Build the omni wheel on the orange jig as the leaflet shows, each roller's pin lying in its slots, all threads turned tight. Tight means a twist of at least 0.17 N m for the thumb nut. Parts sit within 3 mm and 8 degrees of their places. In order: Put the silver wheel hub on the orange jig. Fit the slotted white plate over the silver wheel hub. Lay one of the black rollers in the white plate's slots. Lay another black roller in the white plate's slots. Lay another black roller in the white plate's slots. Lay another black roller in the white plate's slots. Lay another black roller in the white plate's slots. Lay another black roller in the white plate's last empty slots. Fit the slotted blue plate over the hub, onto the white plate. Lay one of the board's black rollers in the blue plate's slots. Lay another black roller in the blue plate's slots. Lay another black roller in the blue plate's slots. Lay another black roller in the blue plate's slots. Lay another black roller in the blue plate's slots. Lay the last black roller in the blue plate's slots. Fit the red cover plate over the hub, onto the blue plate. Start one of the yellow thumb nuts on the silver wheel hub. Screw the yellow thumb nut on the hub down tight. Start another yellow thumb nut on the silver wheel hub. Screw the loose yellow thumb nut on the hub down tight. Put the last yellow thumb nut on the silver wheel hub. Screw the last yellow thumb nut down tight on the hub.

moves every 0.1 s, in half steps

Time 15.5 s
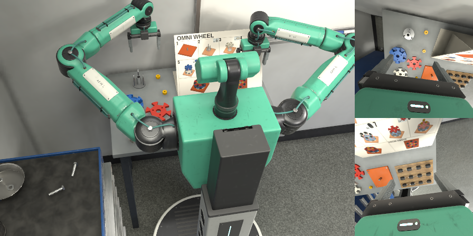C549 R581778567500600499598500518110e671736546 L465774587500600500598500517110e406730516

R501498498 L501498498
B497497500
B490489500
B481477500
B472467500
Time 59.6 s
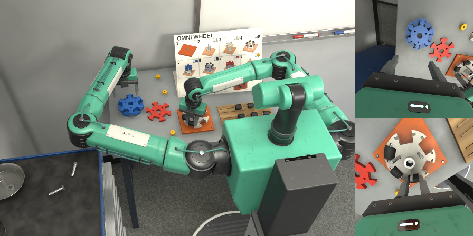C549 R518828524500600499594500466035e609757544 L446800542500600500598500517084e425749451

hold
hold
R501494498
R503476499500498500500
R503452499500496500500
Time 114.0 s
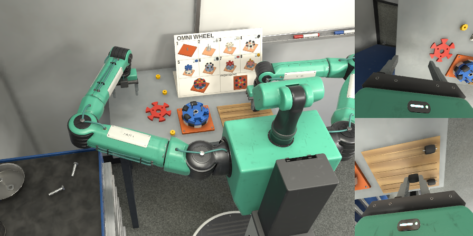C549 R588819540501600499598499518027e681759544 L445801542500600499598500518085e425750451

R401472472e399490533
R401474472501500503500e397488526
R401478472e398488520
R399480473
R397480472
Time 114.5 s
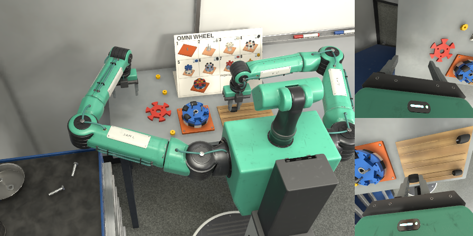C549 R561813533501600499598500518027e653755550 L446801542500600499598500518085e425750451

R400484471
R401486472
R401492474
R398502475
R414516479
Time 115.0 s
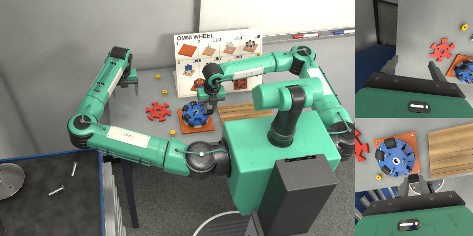C549 R534811526501600499598500518027e625754549 L446801542500600499598500518085e425750452

R439534487
R467534496
R489518500
hold
hold
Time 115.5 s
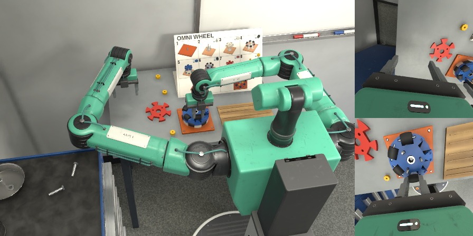C549 R525817525500600499598500518027e616758547 L446801542500600499598500518085e425750452

hold
R501504496
R503510497
R503514497
R503516499
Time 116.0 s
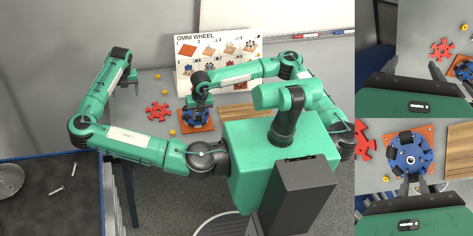C549 R525819524500600499598500518027e616759547 L446801542500600499598500518085e425750452

R503516499
R503512499
R503506499
hold
R501502498
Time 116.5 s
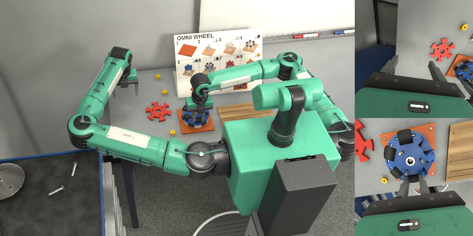C549 R525822524500600499598500518027e616760547 L446801542500600499598500518085e425750452

hold
hold
R503498497500500500510
R503498499500500500508
R503498499
hold
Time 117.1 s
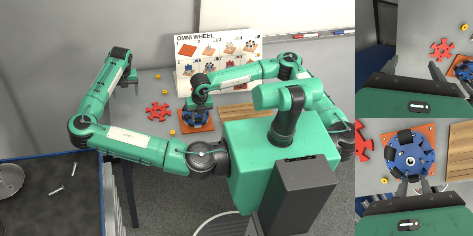C549 R525822524500600499598500518035e616761547 L446801542500600499598500518085e425750452

R503494497
R510478497
R522462498
R556466499
R592478500
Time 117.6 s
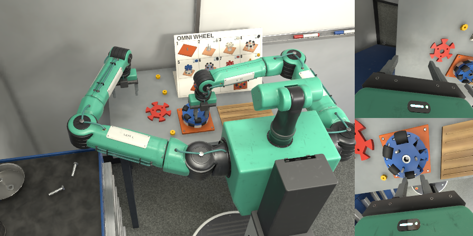C549 R530816524500600499598500518035e621757548 L445801542500600499598500518085e425750452

R612492499
R616502500
R615506509
R611506518
R609508530
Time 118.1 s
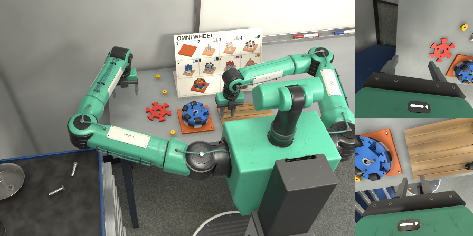C549 R559816527499600499598501518035e650758551 L446801542500600499598500518085e425750451

R606508542e613502486
R601506555e607496480
R595506563
R589508569
R585506572
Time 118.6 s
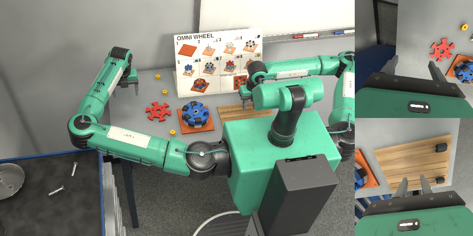C549 R582818540500600499598501518035e678758545 L446801542500600499598500518085e425750451

R583514573
R580520570
R564534555501500498500
R544542537
R521530517
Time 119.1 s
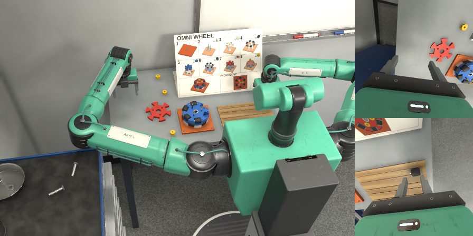C549 R602826558500600499598500518035e693762538 L446801542500600499598500518085e425750451

hold
hold
R501498498
R503500499
R503506499
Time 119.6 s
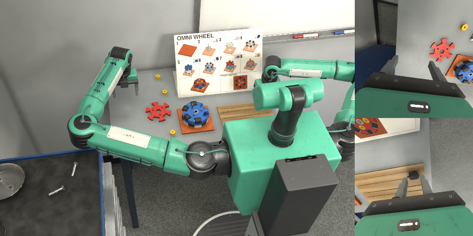C549 R603827559500600499598500518035e693763538 L446801542500600499598500518085e425750451

R501514498
R501518498
R501518498
R503512499
hold
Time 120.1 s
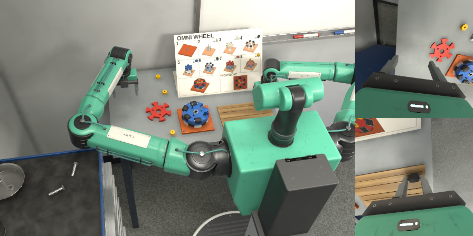C549 R603831559500600499598500518035e693765538 L446801542500600499598500518085e425750451

hold
hold
R501498498499500502478
hold
hold
hold
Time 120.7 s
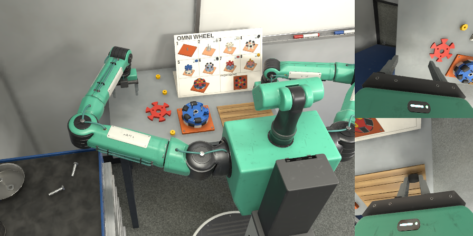C549 R603832559500600499598500518027e693765538 L446801542500600499598500518085e425750451

R499488497500502500500
R491472496500508500500e486482508
R468460494500518500500
R437460486500530500500
R413466481500538500500
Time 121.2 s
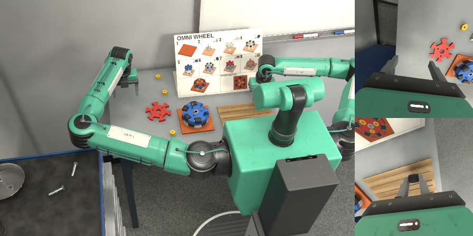C549 R593824557500600498600500501027e687761541 L446801542500600499598500518085e425750451

R402470481500540500500
R403476479500540500500
R403478479502540501500
R405480480502542501500
R403480479502542501500e401486517
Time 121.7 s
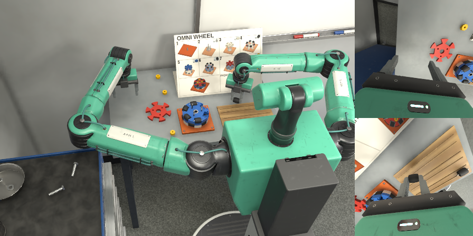C549 R567818552501600499593499464027e663759549 L446801542500600499598500518085e425750451

R403482479499542502500
R403484479499540502500
R403486479501540503500
R403488479502540501500
R413496481502538501500
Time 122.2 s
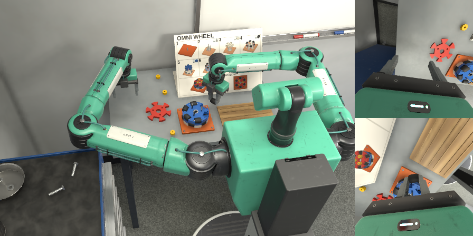C549 R540815547501600499574499432027e636757550 L446801542500600499598500518085e425750451

R429508483502532501500
R455512489501522503500
hold
hold
hold
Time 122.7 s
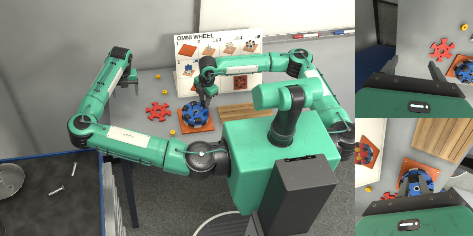C549 R532817545500600499564500423027e626758549 L446801542500600499598500518085e425750452

hold
R501502498
R501506498
R501512498
R503516499
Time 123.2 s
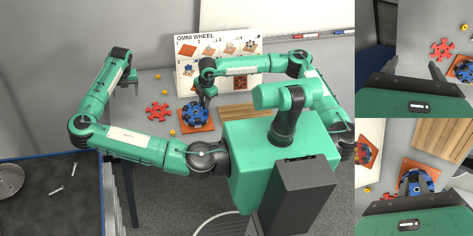C549 R532819545500600499564500423027e626759549 L446801542500600499598500518085e425750451

R503516497
R503512497
R503506499
hold
hold
R503498499
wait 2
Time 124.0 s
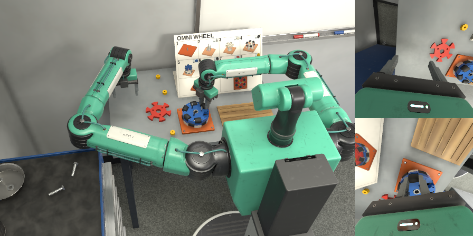C549 R532821545500600499564500423027e626760549 L446801542500600499598500518085e425750452

hold
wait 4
R503498499500500500510
R503498499500500500508
hold
hold
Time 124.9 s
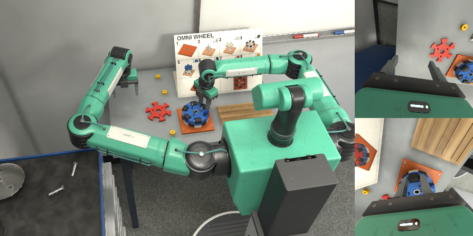C549 R532821545500600499564500423035e626760549 L446801542500600499598500518085e425750452

R503494497
R510480495500496500500
R524468494500488500500
R559472487500476500500
R593482481500464500500
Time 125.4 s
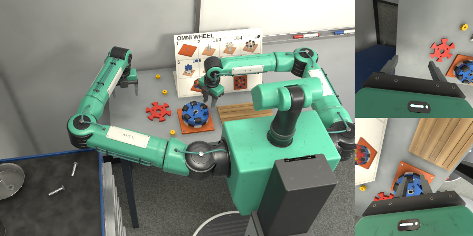C549 R540816543500600499573500432035e632758550 L445801542500600499598500518085e425750452

R609492479500460500500
R612500477498460499500
R610504477498458499500
R610506477500458500500
R612506477501458498500
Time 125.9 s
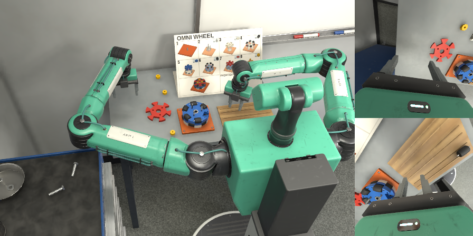C549 R566817538499600499592501461035e660758550 L446801542500600499598500518085e425750451

R612508477499458497500
R610510477498458499500
R610514477498458499500
R610520477501460498500e607506456
R606526477501460498500e597508450
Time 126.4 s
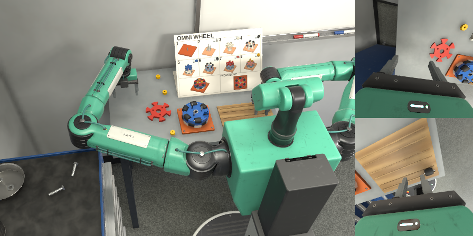C549 R598821532500600499600500501035e688760541 L446801542500600499598500518085e425750451

R583534481498464499500e575512456
R556540488498472499500e554520467
R528526494
R510508497500496500500
hold
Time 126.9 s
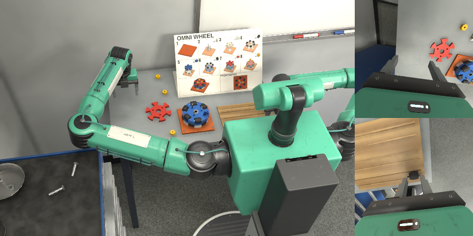C549 R608827530499600498598501518035e701763533 L446801542500600499598500518085e425750451

hold
R501506498
R503514499
R503520499
R503518499
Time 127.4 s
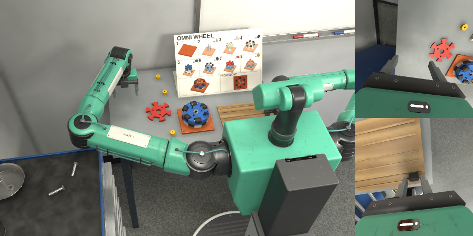C549 R608830530500600498598501518035e701765533 L446801542500600499598500518085e425750452

R501512498
hold
hold
hold
R503498499503500499478
hold
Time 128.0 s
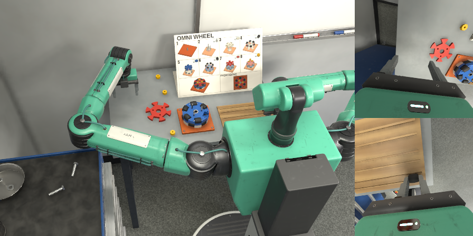C549 R608831530500600499598500518027e701765534 L446801542500600499598500518085e425750451

R501500498500500500500
hold
R496488499500496500500
R490472498500492500500
R466460499500484500500
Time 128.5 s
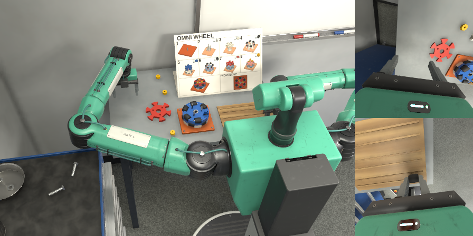C549 R606828530500600499598500522027e699764534 L446801542500600499598500518085e425750451

R433460502500472500500
R409466503500462500500
R400472502500458500500e397482550
R400476502499458502500e398482540
R400476502501458503500
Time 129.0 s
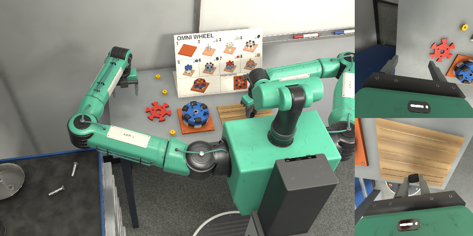C549 R584821531501600499586500551027e676759546 L445801542500600499598500518085e425750452

R400478502501460503500
R399480501502460501500
R399482501500460500500
R399484501500458500500
R400486502501458503500
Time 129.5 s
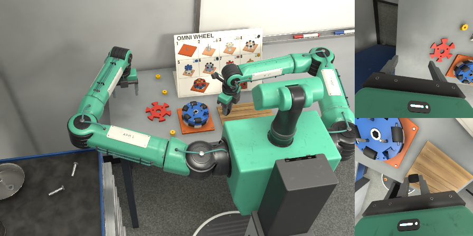C549 R554816532501600498558501581027e648758551 L445801542500600499598500518085e425750451

R400488504501460503500
R409496503501464503500
R426506501502468501500
R454510501502478501500
R482506502
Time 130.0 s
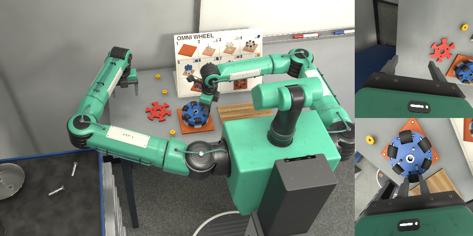C549 R535816532501600499534501594027e627758549 L445801542500600499598500518085e425750452

hold
R503498497499500502500
hold
hold
R503504499
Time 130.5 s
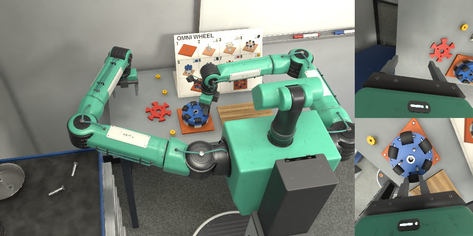C549 R534816532500600499534501594027e627759549 L446801542500600499598500518085e425750451

R503510499
R503516499
R503518499
R503516499
R503512499
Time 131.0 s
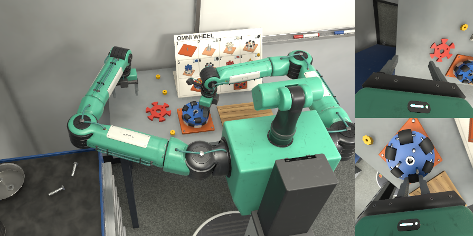C549 R534821532500600499534501594027e627761549 L446801542500600499598500518085e425750451

R503506499
hold
hold
R501498498500500500510 L525502503502498501500
R503494499500500500508 L548512508502494501500
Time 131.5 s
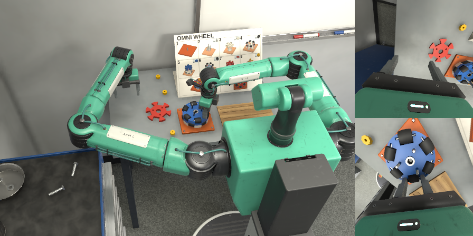C549 R534822532500600499534501594037e627761549 L449801542500600500598500519085e425750452

R509478499502504501500 L568532512500492500500
R520460504502512501500 L580552514500490500500
R549452511500528500500 L583564513500490500500
R581452519500540500500 L581568513500490500500e515514549
R600456524500546500500 L581570513501490498500e517512550
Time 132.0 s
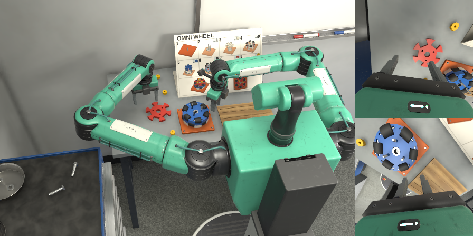C549 R546811536500600500554500584035e636756550 L469817547500600500596501528085e428753462

R606462525500548500500 L577570513501490498500
R604468526500548500500 L558566510500492500500
R604470526500548500500 L541558505500494500500
R605472524500548500500e606482482 L521532502503496499500
R606472525500548500500
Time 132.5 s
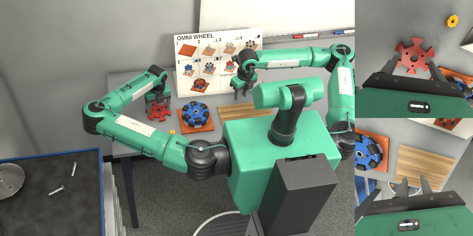C549 R574804543499600500585501553035e665751548 L480831549500600500594500534085e431757472

R606474526500548500500 L501496498
R604480526498548499500
R590494522501542498500
R569504516501534498500
R538506506500518500500
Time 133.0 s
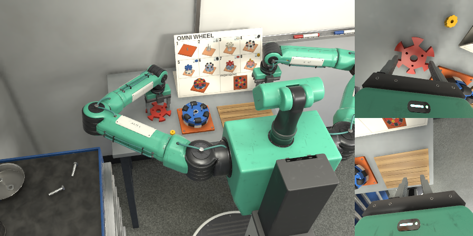C549 R595801549500600500598500520035e688751540 L480831549500600500594500534085e431758471

R514502501500506500500
hold
hold
hold
R501498498 L502504501499498502500e503496508
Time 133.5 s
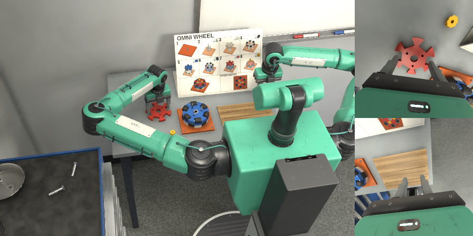C549 R597802550500600500598500518035e690751540 L480831549500600500594500534085e431758471

L502512501e505498510
L500516500
L501518498
L501510498
hold
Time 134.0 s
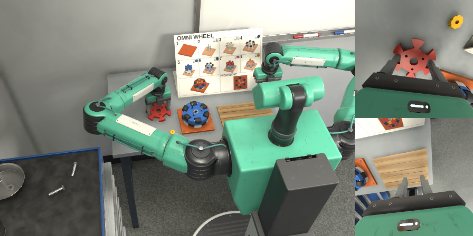C549 R597802550500600500598500518035e690750540 L480835549500600500594500534085e432758473

hold
hold
L501498498500500500474
hold
hold
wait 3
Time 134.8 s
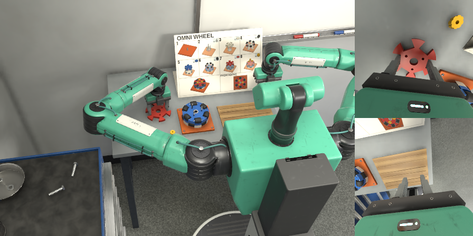C549 R597802550500600500598500518035e690750540 L480835549500600500594500534072e432758473

L503482499500504500500
L505454498500510500500
L512424496500518500500
L524404492500528500500e505464504
L544402487500536500500
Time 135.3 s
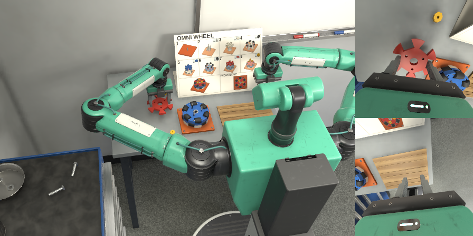C549 R597802549500600500598500518035e690751540 L483819548500600500598500519072e431753472

L568412480500538500500
L589434475500538500500
L602462471499536502500
L609482470500536500500e534482554
L611492470500536500500e537486558
